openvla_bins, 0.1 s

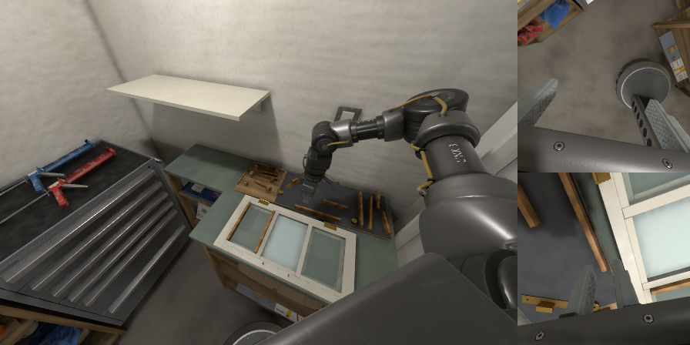R 201 106 715, 1 74 67, -50 59 -64, 22. L -592 209 246, 0 73 68, 93 -25 26, 110. Base. Head -21 43. Camera 679, 0 -73 -68

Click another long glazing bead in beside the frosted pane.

130 127 128 129 124 125 50 128 128 128 128 128 128 255 128 128 128 128 128
